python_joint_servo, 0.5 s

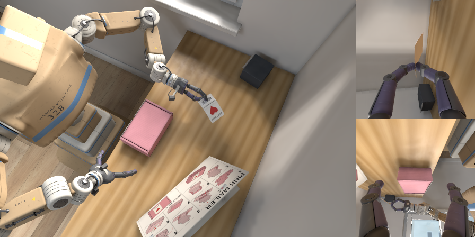R joints 113 41 -99 104 -52 29 -12, 416 -114 128, 2 62 -79, -100 3 0, 126, tips 0 -79 144, 0 78 145. L joints 68 56 -90 112 29 -50 71, 602 297 130, 99 -4 -13, -13 -8 -99, 0, tips 0 6 145, 0 -7 146. Torso joints 417. Base. Camera 718 -185 1152, -16 32 -93, 89 46 1
right.servo_j([1.970, 0.723, -1.726, 1.811, -0.909, 0.502, -0.211])
right.gripper.move(0.126)
right.move_thumb(0.000, -0.079, 0.144)
right.move_index(0.000, 0.078, 0.145)
left.servo_j([1.180, 0.979, -1.564, 1.960, 0.498, -0.878, 1.237])
left.gripper.move(0.000)
left.move_thumb(0.000, 0.006, 0.145)
left.move_index(0.000, -0.007, 0.146)
torso.move(0.417)
base.move(0.000, 0.000, 0.000)

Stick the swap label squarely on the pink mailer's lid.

right.servo_j([1.966, 0.723, -1.727, 1.811, -0.907, 0.499, -0.213])
right.move_thumb(0.000, -0.078, 0.144)
right.move_index(0.000, 0.079, 0.145)
left.servo_j([1.174, 0.738, -1.665, 2.094, 0.881, -0.999, 0.782])
left.move_thumb(0.000, 0.000, 0.142)
left.move_index(0.000, 0.001, 0.142)
torso.move(0.418)
